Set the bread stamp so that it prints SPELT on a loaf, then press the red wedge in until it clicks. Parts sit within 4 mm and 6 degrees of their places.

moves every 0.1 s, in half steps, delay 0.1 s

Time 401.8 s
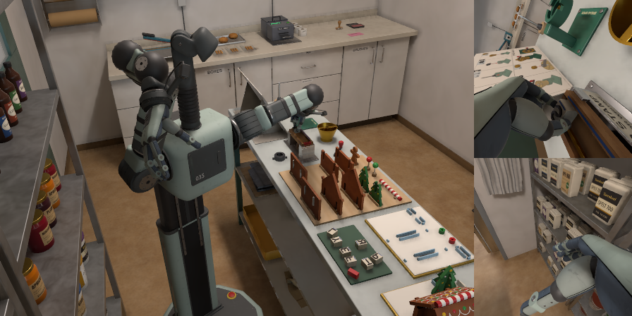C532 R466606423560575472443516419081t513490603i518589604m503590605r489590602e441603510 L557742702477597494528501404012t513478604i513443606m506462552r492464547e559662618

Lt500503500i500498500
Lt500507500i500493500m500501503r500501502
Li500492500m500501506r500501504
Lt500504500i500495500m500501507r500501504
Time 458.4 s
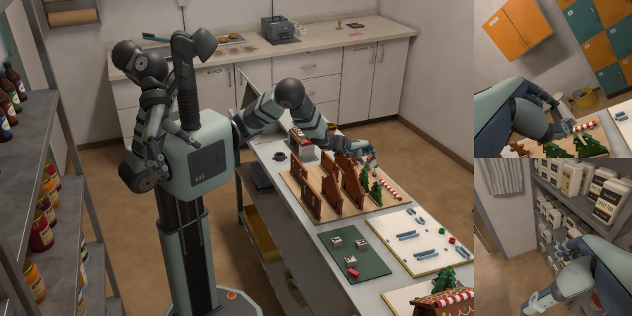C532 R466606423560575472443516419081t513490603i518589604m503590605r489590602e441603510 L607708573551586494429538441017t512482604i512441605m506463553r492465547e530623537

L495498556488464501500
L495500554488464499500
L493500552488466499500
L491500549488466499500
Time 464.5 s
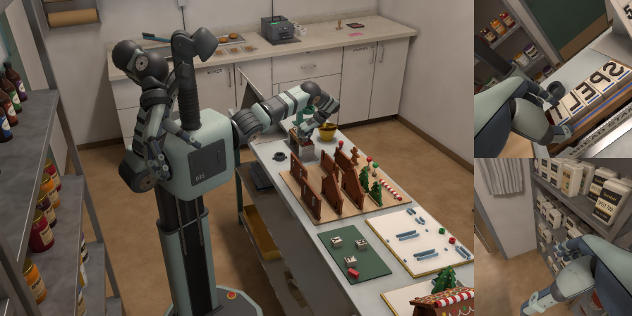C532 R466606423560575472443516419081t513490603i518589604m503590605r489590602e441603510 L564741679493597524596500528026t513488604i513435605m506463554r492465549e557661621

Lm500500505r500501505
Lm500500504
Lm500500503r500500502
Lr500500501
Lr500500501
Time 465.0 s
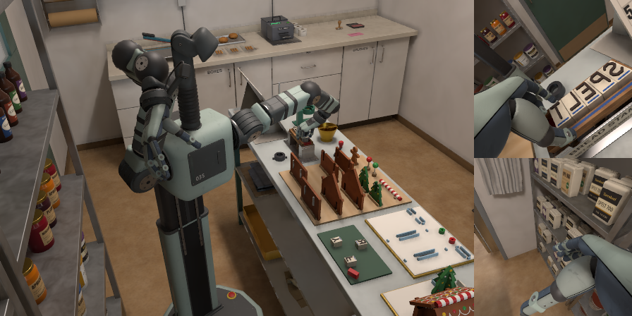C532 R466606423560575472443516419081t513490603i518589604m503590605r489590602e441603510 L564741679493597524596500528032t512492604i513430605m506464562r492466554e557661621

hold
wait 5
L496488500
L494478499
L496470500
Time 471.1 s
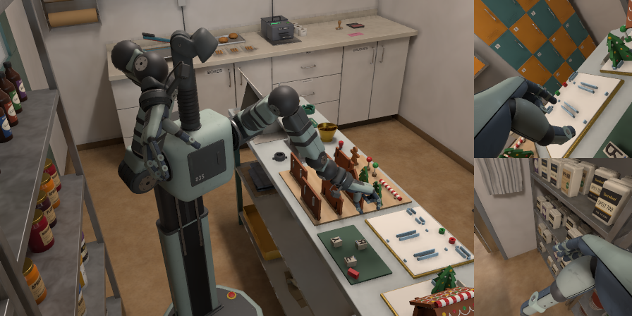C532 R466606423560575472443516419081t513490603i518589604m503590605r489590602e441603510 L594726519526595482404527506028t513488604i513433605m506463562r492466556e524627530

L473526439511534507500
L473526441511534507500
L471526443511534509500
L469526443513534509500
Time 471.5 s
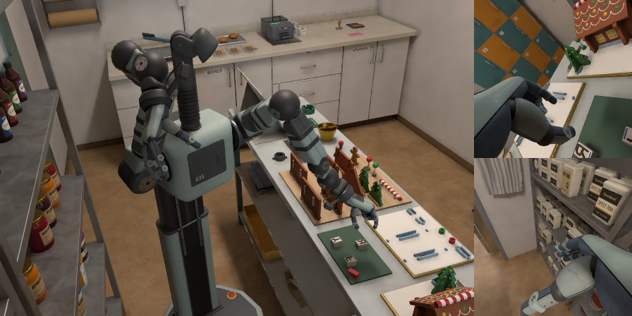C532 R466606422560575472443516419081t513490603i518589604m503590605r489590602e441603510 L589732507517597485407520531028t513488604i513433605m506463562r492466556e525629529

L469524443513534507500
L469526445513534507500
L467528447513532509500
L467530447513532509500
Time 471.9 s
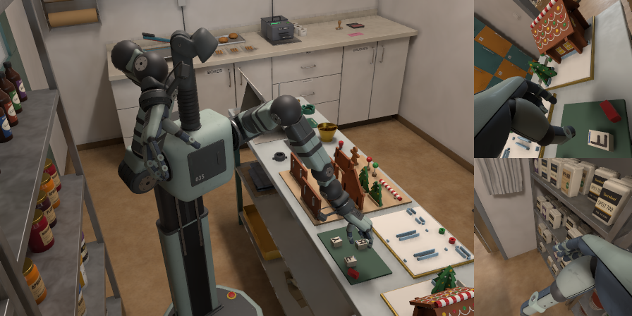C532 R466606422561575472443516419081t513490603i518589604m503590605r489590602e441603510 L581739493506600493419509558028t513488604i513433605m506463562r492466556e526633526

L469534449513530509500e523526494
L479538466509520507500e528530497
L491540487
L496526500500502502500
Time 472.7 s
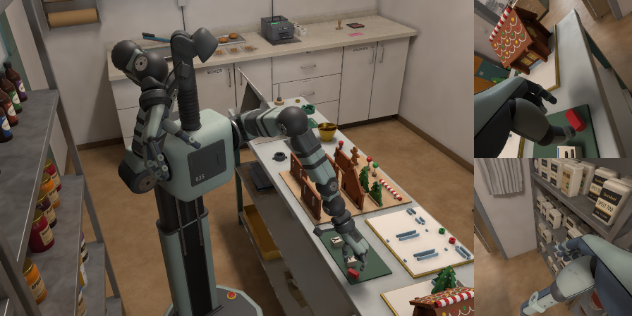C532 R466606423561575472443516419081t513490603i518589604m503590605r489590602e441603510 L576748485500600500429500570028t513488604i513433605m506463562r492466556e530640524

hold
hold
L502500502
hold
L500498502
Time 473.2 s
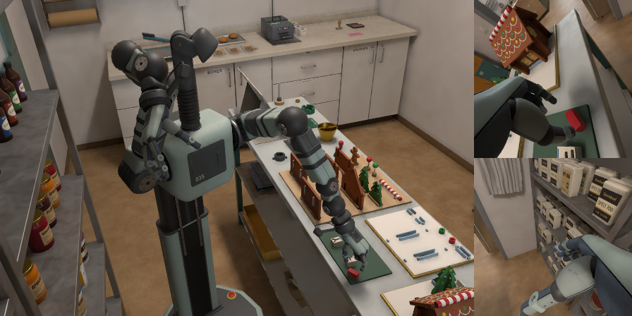C532 R466606422560575472443516419081t513490603i518589604m503590605r489590602e441603510 L576749485500600500429500570028t513488604i513433605m506463562r492466556e531640524

hold
hold
L498512504
L497528506
L499530506
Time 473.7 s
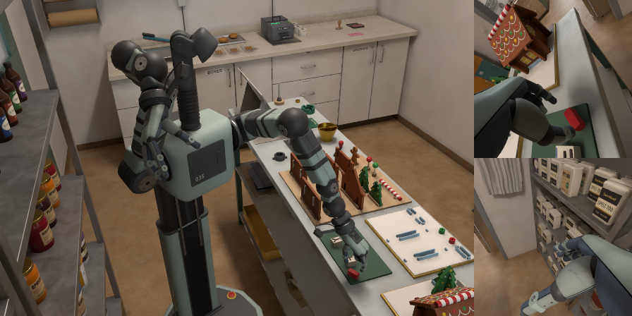C532 R466606423561575472443516419081t513490603i518589604m503590605r489590602e441603510 L576752486500600500429500570028t513488604i513433605m506463562r492466556e532643523

L500524504500500498500
L498520502
L496518502
L498510502
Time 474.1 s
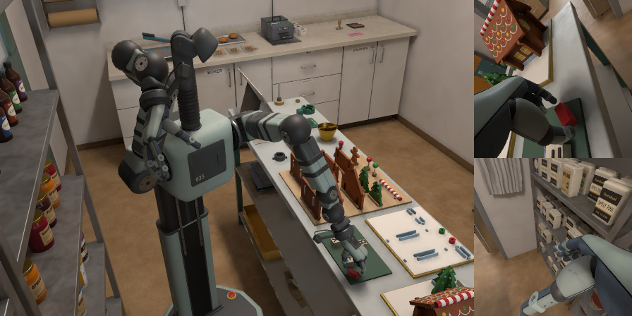C532 R466606422560575472443516419081t513490603i518589604m503590605r489590602e441603510 L576757486501600500429500570028t513488604i513433605m506463562r492466556e533647522

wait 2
Lt500498500i500502500
Lt500495500i500505500
hold
Lt500495500i500505500
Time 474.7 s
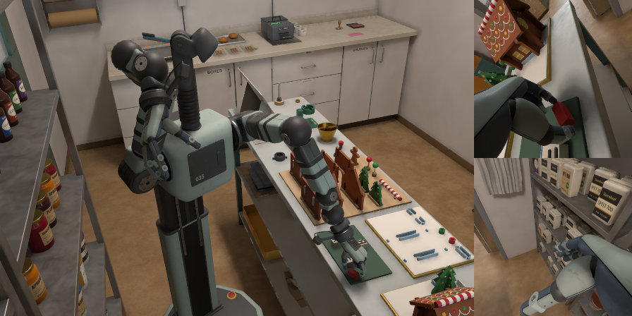C532 R466606422561575472443516419081t513490603i518589604m503590605r489590602e441603510 L576757486501600500429500570025t513487604i513435605m506463562r492466556e533647522

Lt500496500i500505500
Lt500496500i500505500
Lt500498500i500503500
Lt501492498i501508498m500500499r500500498
Lt501485496i502514496m500500497
Lt501483496i502516495r500500497
Lt501483496i502517496m500500497
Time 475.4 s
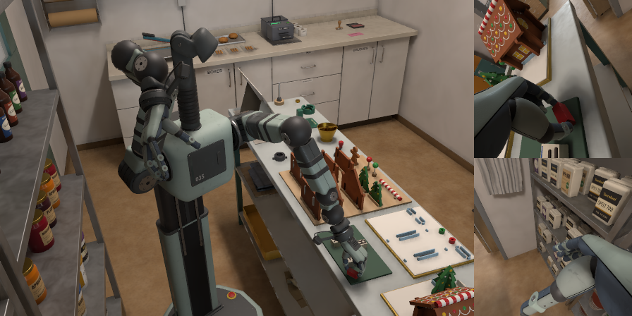C532 R466606422561575472443516419081t513490603i518589604m503590605r489590602e441603510 L576757486501600500429500570017t513482604i513441605m506463561r492466554e533647522

Lm500500497r500500498
Lr500500498
Lm500500497r500500498
hold
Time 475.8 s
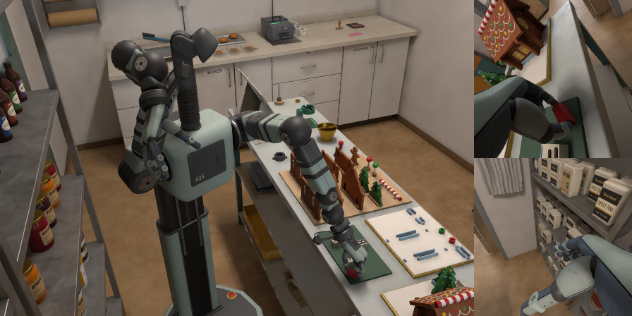C532 R466606422561575472443516419081t513490603i518589604m503590605r489590602e441603510 L576757486501600500429500570017t513482604i513441605m506463557r492466551e533647522

L500494502i502516495m500500498r500500498
L500468502m500500498r500500498
L501440506
L512424523494498495500t501482496m500500498r500499498
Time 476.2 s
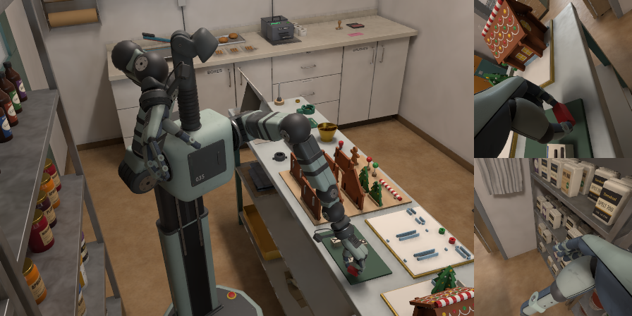C532 R466606422560575472443516419081t513490603i518589604m503590605r489590602e441603510 L577753486500600500429500570017t513482604i513441605m506463555r492466549e532645523

L524422546489494491500
L536432570485490487500
L545448582484486482500
L548456589486486481500m500499499r499499499
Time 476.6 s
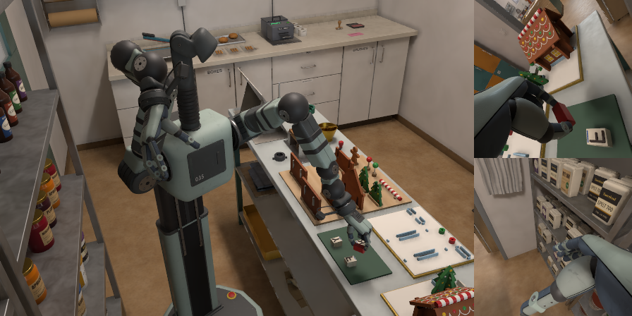C532 R466606423561575472443516419081t513490603i518589604m503590605r489590602e441603510 L585736500511599490425515564017t512482604i513441605m506463553r492465548e533630533

L544458590488486481500
L540456592490486481500
L536456592492484483500
L534456593494484483500e518480546
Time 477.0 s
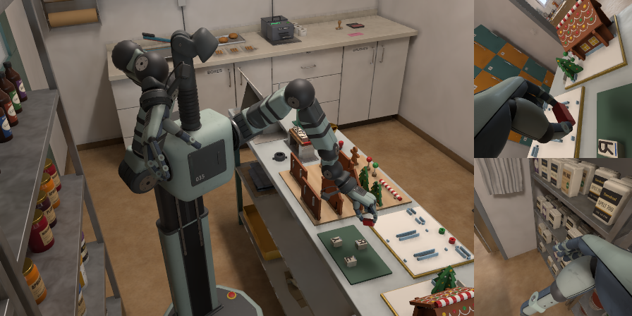C532 R466606423560575472443516419081t513490603i518589604m503590605r489590602e441603510 L595727520526595484421531553017t512482604i513441605m506462552r491464547e538624544

L531454595494484481500e516482548
L527456595495482484500e515480554
L523456597497482486500e513480557
L519456598499482486500e511480559
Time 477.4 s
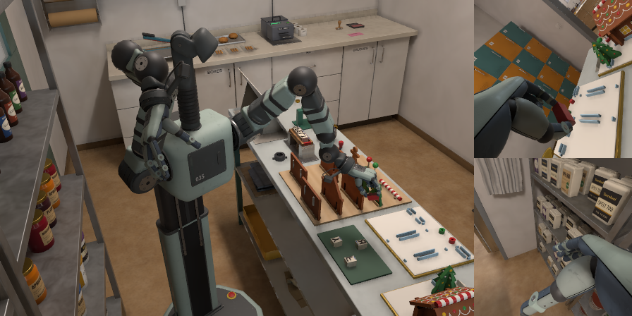C532 R466606423560575472443516419081t513490603i518589604m503590605r489590602e441603510 L602717541540590485420543541017t512482604i513441605m506462552r491464547e541619556

L515460598501482486500e506482561
L513464602501480488500
L508472605503480490500
L504482607505480492500
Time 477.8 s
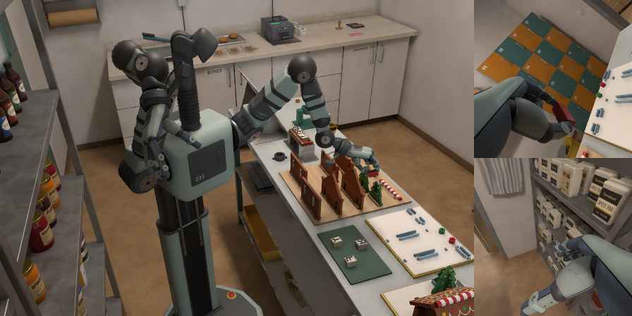C532 R466606423560575472443516419081t513490603i518589604m503590605r489590602e441603510 L606709563550586492418549530017t512482604i513441605m506462552r491464547e543616571

L500490606505480494500
L494496606504480498500e513508529
L488500607506478501500e512510519
L484500605506480503500e514512517
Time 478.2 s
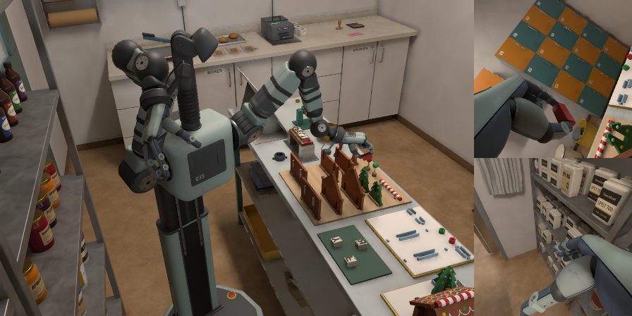C532 R466606423560575472443516419081t513490603i518589604m503590605r489590602e441603510 L605708587551586503415550519017t512482604i513441605m506462552r491464547e545617581

L480500605505480507500e515514513
L476504606505482509500e510510521
L472508604503482510500e505508533
L466514603501482512500e516518526
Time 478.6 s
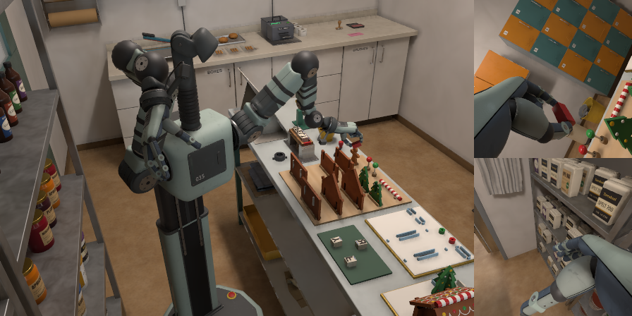C532 R466606423560575472443516419081t513490603i518589604m503590605r489590602e441604510 L601710611544589513410544508017t512482604i513441605m506462552r491464547e547619587

L463516601501484514500e524526518
L461520597501484516500e520524526
L457522594498484518500e512522539
L453522594496486518500e510522545
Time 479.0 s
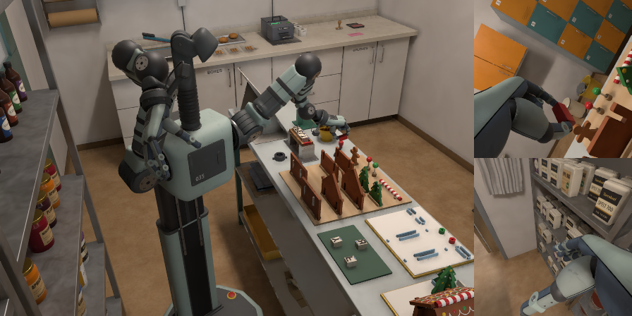C532 R466606423560575472443516419081t513490603i518589604m503590605r489590602e441603510 L592715633531593517405532496017t512482604i513441605m506462552r491464547e551624594

L449522594494486518500
L445522591490486517500
L443522591490486519500
L442524589488486519500
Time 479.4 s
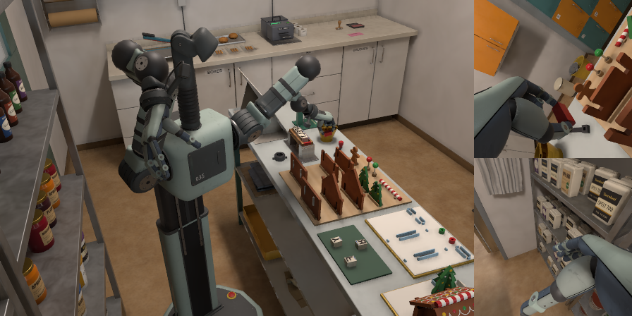C532 R466606423560575472443516419081t513490603i518589604m503590605r489590602e441603510 L581720653516598513403518484017t512482604i513441605m506462552r491464547e552631606

L442524585486488517500
L440528583484488517500e504566563
L443532577482488516500e504574561
L461538549489492511500e500558546
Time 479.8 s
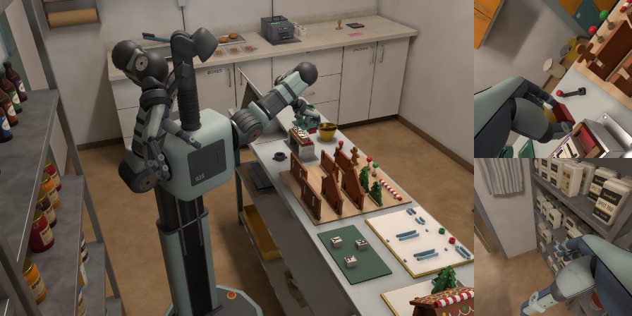C532 R466606423560575472443516419081t513490603i518589604m503590605r489590602e441603509 L568727672501600502404502474017t512482604i513441605m506462552r491464547e553644620

L482540518496496504500e502542524
L492524503
L496506498
hold
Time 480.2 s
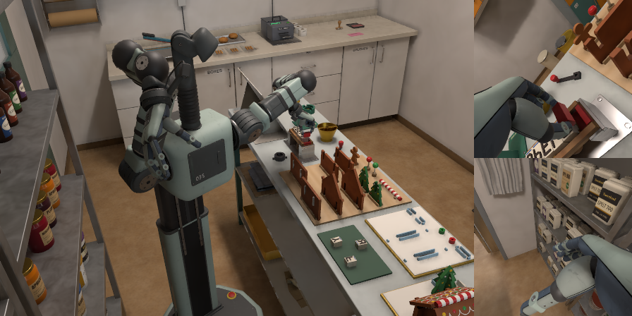C532 R466606423560575472443516419081t513490603i518589604m503590605r489590602e441604509 L566733674500600500404500472017t512482604i513441605m506462552r491464547e553649623

hold
hold
hold
L498498502
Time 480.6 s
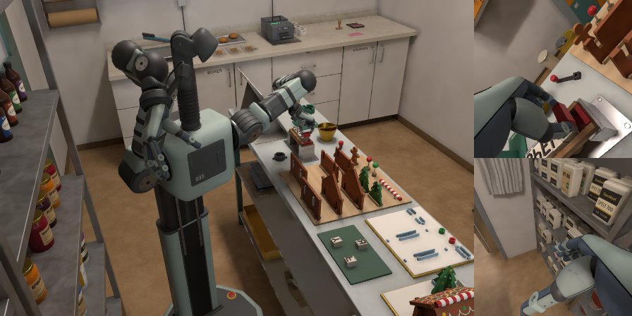C532 R466606423560575472443516419081t513490603i518589604m503590605r489590602e441604509 L566733674500600500404500472017t512482604i513441605m506462552r491464547e553649623

hold
L496498500
hold
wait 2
L496510502498500498500
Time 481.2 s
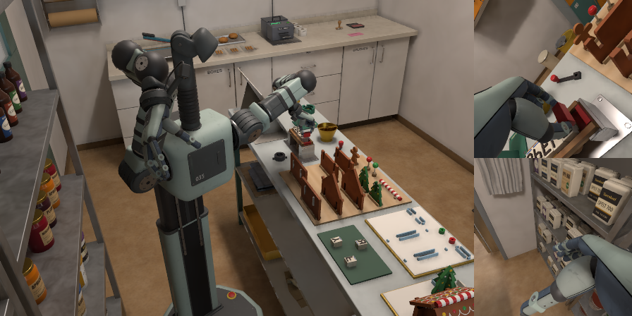C532 R466606423560575472443516419081t513490603i518589604m503590605r489590602e441604509 L566733674500600500404500472017t512482604i513441605m506462552r491464547e553649623

L496522502e503526510
L496524502e505528507
L496522502e501522508
L496516500e499514506
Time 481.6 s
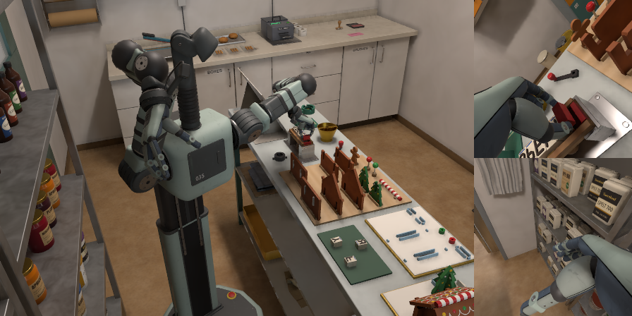C532 R466606423560575472443516419081t513490603i518589604m503590605r489590602e441603510 L565738674501600499404500472017t512482604i513441605m506462552r491464547e553655624

L498510500
L498508500
L498508500t502487497i502512497
Lt501496499i501504499
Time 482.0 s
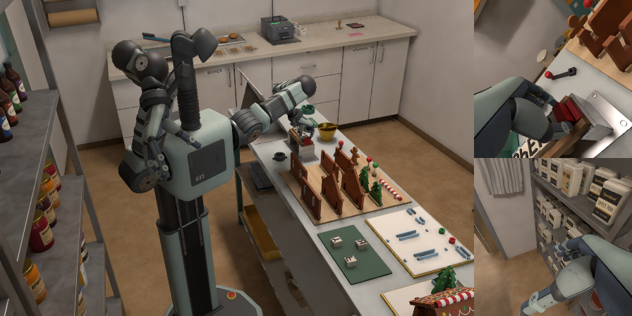C532 R466606423560575472443516419081t513490603i518589604m503590605r489590602e441604509 L565741674501600499404500472018t512482604i513441605m506462552r491464547e553656625

Lt500501500i500499500
L496500500
Lt500501500
Li500499500
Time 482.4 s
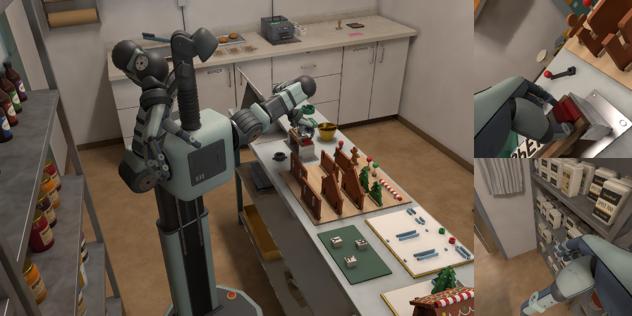C532 R466606423560575472443516419081t513490603i518589604m503590605r489590602e441604509 L565741674501600499404500472020t513484605i513439605m506462552r491464547e553656625

Lt500503500i500497500
Lt500507500i500493500m500501503r500501502
Lt500506500m500501505r500501504
Lt500503500i500496500r500500505
Lm500500505r501501505
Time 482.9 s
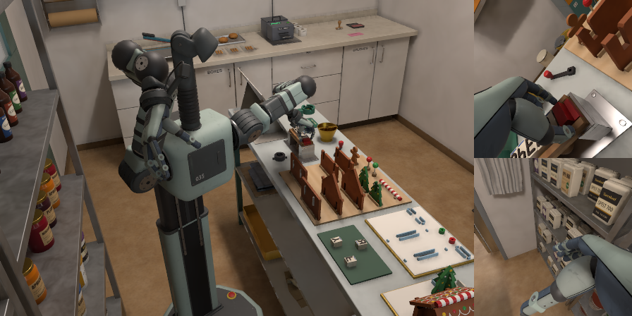C532 R466606423560575472443516419081t513490603i518589604m503590605r489590602e441604509 L565741674501600499404500472029t513489604i513433605m506463556r491465550e553656625

Lm500500505r501501504
Lr500501503
Lm499500503
Lr500500501
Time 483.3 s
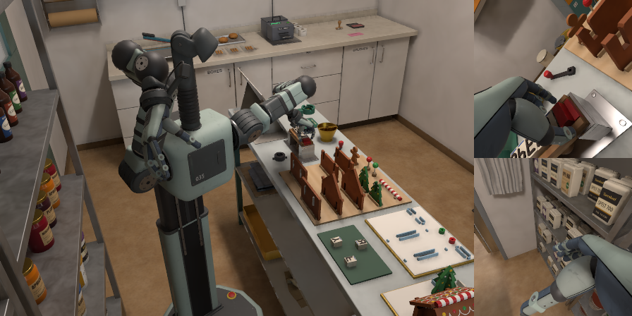C532 R466606423560575472443516419081t513490603i518589604m503590605r489590602e441604509 L565741674501600499404500472029t512489604i513432605m505463562r491466555e553656625

hold
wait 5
L496488500
L496480500t500498500i500502500
L498476500t500495500i500505500
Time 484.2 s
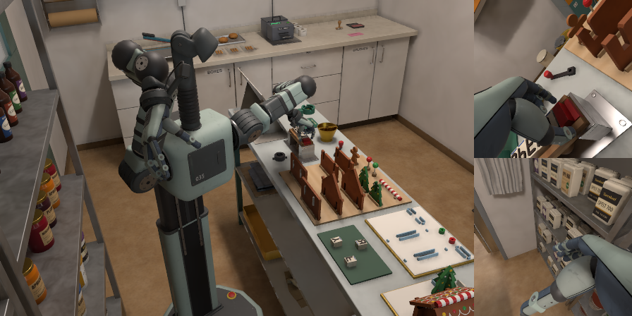C532 R466606423560575472443516419081t513490603i518589604m503590605r489590602e441604509 L565740674500600499404500472029t512489604i513432605m505463562r492466555e553655625

L498478498t500491500i500509500
L498484500t500489500i500511500
Lt500489500i500512500
L496496502t500499500i500502500
